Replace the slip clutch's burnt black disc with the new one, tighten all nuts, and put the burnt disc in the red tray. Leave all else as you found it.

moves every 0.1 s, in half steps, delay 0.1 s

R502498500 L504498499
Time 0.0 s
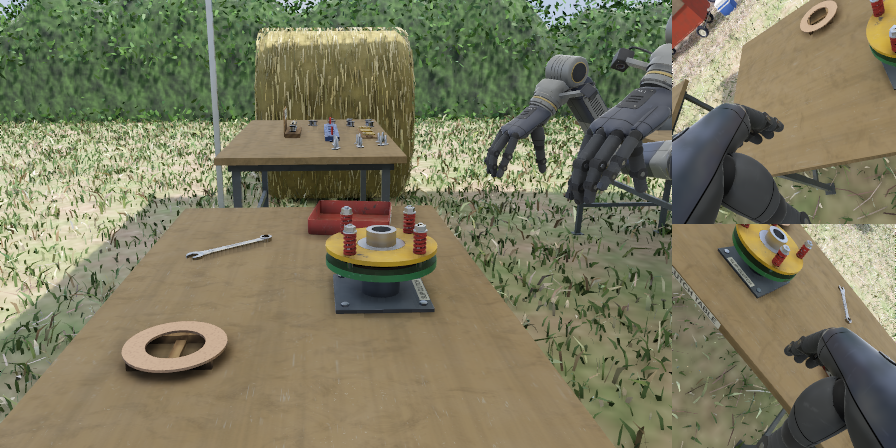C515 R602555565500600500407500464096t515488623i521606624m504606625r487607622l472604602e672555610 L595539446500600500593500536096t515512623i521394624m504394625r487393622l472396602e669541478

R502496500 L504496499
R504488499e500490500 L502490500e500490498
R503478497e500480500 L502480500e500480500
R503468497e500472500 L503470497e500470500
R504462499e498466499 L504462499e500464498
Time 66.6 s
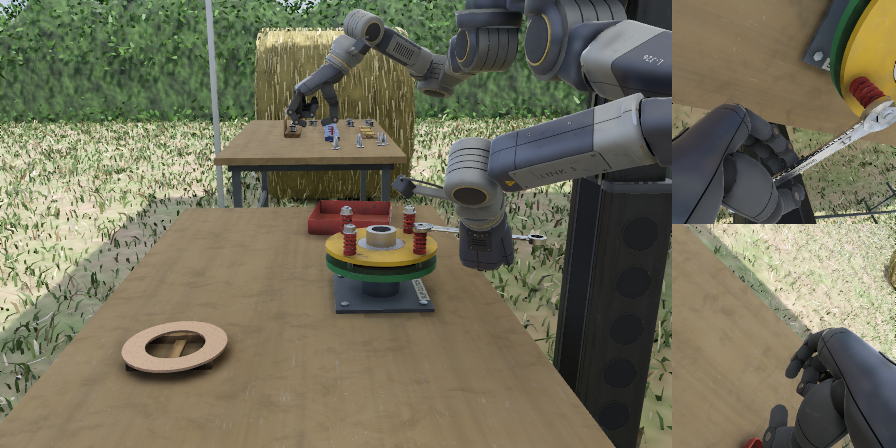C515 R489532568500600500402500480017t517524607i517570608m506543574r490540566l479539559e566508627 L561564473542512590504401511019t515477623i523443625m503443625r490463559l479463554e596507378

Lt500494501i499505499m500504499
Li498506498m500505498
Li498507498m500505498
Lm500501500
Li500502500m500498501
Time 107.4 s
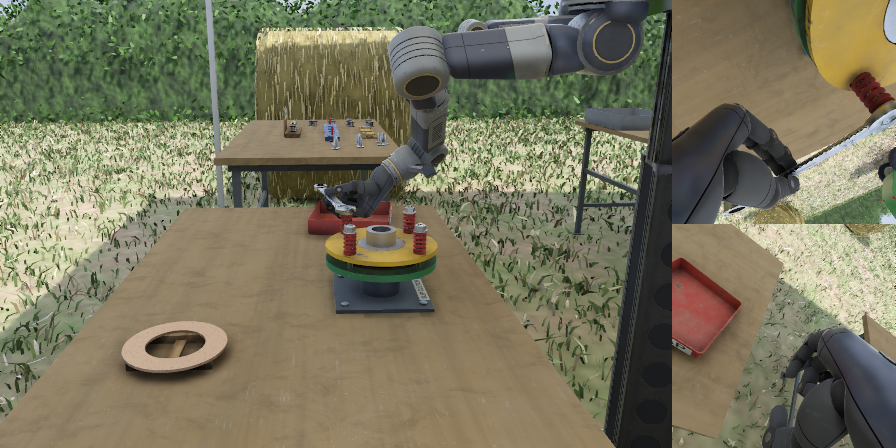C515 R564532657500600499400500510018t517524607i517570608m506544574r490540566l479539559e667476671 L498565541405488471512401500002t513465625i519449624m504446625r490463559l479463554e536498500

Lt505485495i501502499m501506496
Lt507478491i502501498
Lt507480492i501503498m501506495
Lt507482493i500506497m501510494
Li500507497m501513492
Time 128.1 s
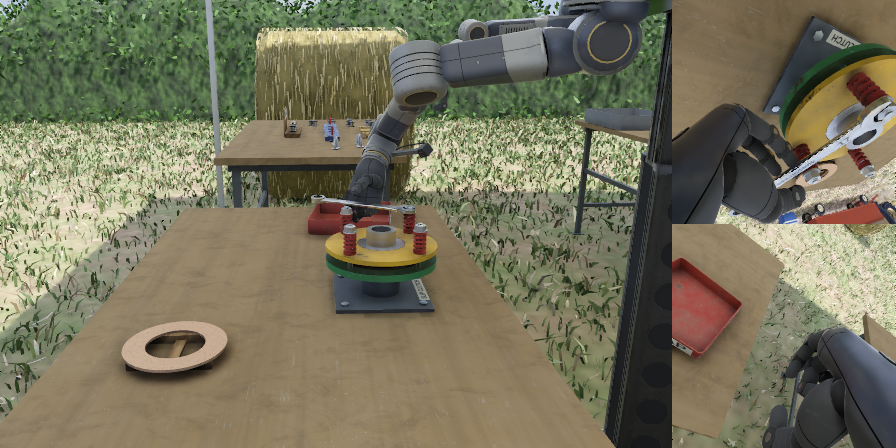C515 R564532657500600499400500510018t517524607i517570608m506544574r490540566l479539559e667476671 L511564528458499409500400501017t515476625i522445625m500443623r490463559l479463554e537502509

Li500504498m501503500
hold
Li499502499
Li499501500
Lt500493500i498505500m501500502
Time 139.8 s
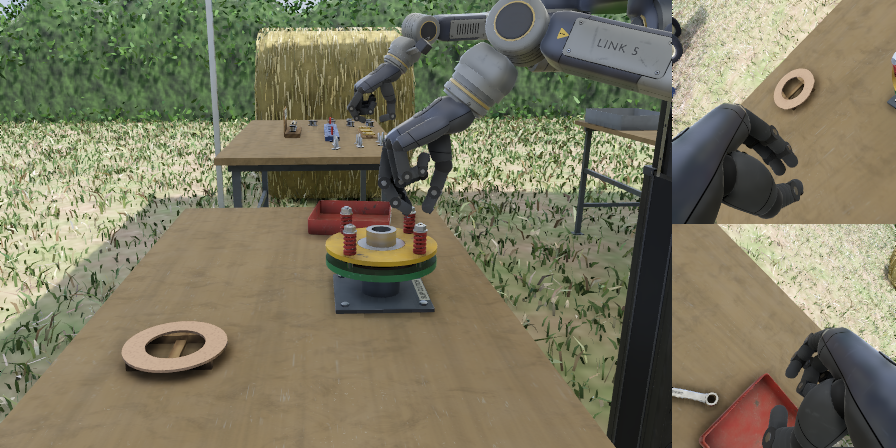C515 R522532585500600499402500479018t517524607i517570608m506544574r490540566l479539559e616476629 L526540432500600500599500486011t515471625i521444625m504444625r490463559l479463554e610507378

hold
hold
Lt500501500
Lt500505501i500493502m500503497
Lt499517502i498477503m501512485r500499501
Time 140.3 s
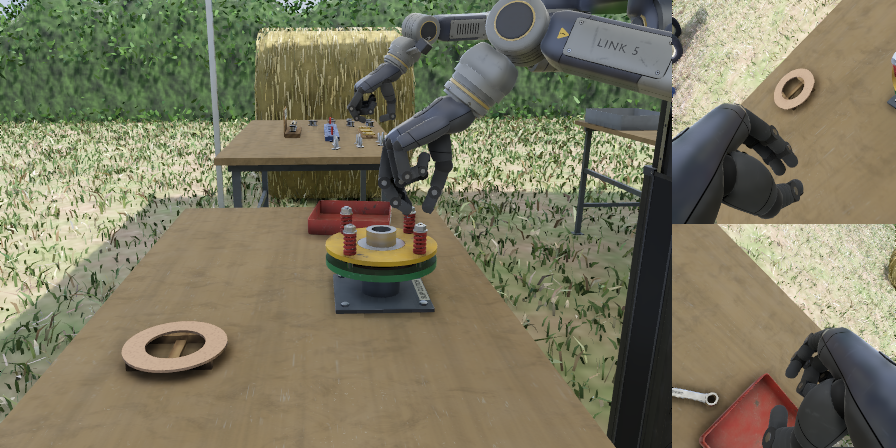C515 R522532585500600499402500479018t517524607i517570608m506544574r490540566l479539559e616476629 L526540432500600500599500486012t515471625i521444626m504444625r490463559l479463554e610507378

Lt499529501i497461501m502516466l500500501
Lt500531498i496461496m503508458r500498504
Lt501525496i496475495m501499468r500499504l500499504
hold
Lr500500502
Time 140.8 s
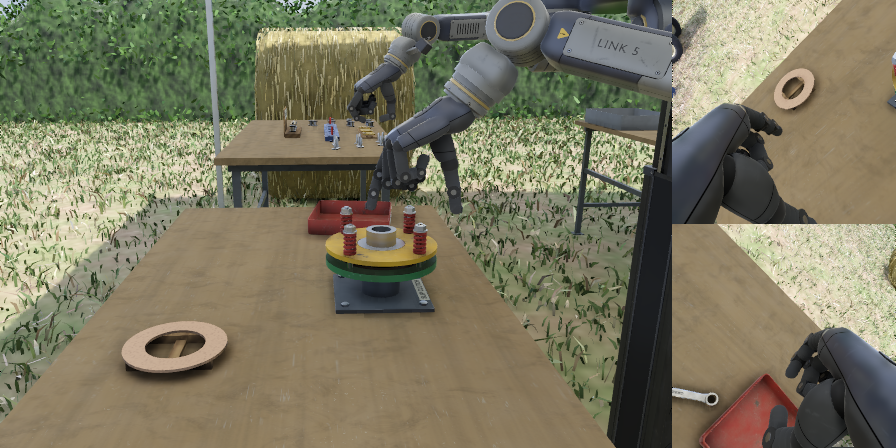C515 R522532585500600499402500479018t517524607i517570608m506544574r490540566l479539559e616476629 L526540432500600500599500486067t515509624i516396624m507457577r490461563l478462557e610507378

Li499499500
Lr500499501l500499501
Lr500499501
Rt500499502i499502504 Lr500499501
Rt501492511i498511513 Lr500499501
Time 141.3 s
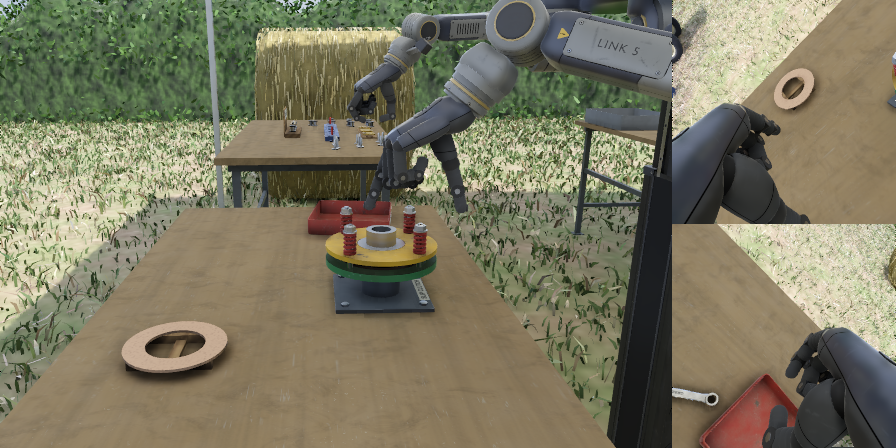C515 R522532585500600499402500479018t517524607i517570608m506544574r490540566l479539559e616476629 L526540432500600500599500486071t515512623i515396624m507457575r490460565l478461559e610507378

Rt501479517i498525516
Rt500470513i500527510
Rt498474505i500521502
hold
Rt498495498i500504499
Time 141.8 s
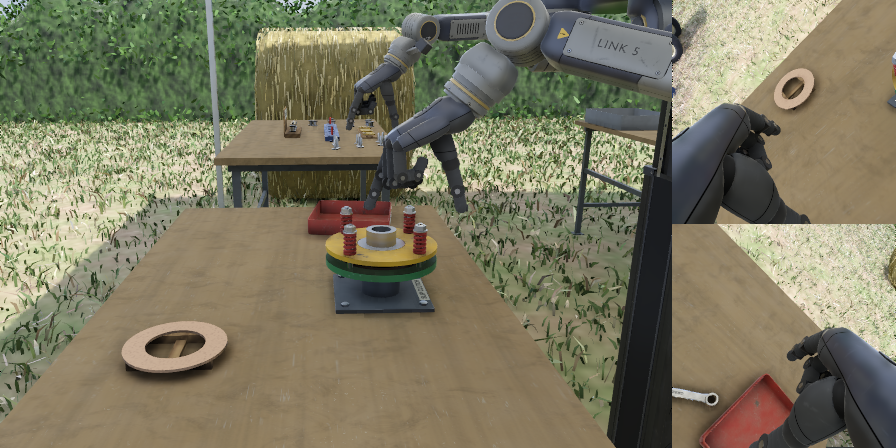C515 R522532585500600499402500479068t516491624i515604624m506544574r490540566l479539559e616476629 L526540432500600500599500486071t516512623i515396624m507457575r490460566l478461559e610507378

hold
hold
Rt500499500
R501500494500502500500t500509502i500490502 L503500503t500490501i500504501
R496508468500510500500t500518502i500483502 L507506527500498500500t500483501i500512501
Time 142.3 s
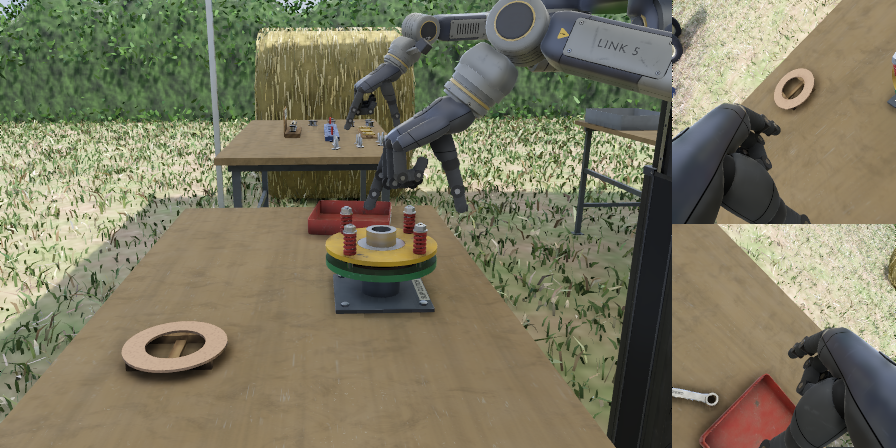C515 R522532585500600499402500480071t515488623i515605624m506544574r490540566l479539559e616476629 L526540432500600500599500486071t516512623i515396624m507457575r490460566l478461559e610507378

R490516441500522500500i500485501 L511512555500496500500t500484501i500512501
R482524416500532500500t500511500i500489500e400504496 L515518579500494500500t500486500i500509499
R477528398500538500500t500511500i500489500 L519522594500492500500t500486500i500509499
R476530393500540502500t500512500i500489500 L521524602500492500500t500487500i500510500
R478530392500540502500t500511500i500489500e335524439 L521524602500492500500t500489500i500512500e387512542
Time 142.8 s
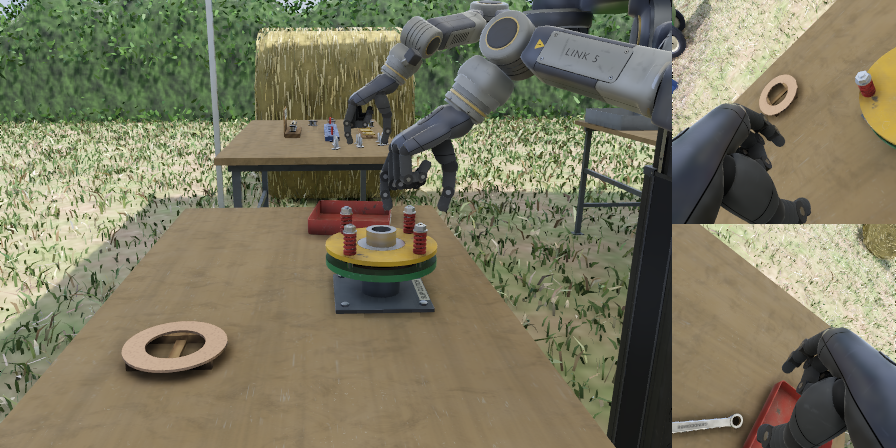C515 R517538564500600500400500505036t515511625i515581626m506544574r490540566l479539559e594475627 L530544451500600500600500491036t516487624i515415625m507457575r490460566l478461559e597509380

R480528392500542500500t500509500i500488500e339532416 L520524600500492500500t500491500i500512500e382510557
R480528392500542500500t500509500i500494500e350526392 L522524600500492500500t500492500i500512500e383518576
R479530390500540502500t500503500i500495500e371526375 L522526598502492500500t499500500i500503500m500500499e396526587
R481530389500540500500t501504500e391532366 L520530590502494500500t500493498i501508498m500500497r500500498l501500498e415524589
R482530393500540500500t501504499i501494499m500500499e415536362 L516538564500496500500t500501500i500502500m499500500r499500500l501500500
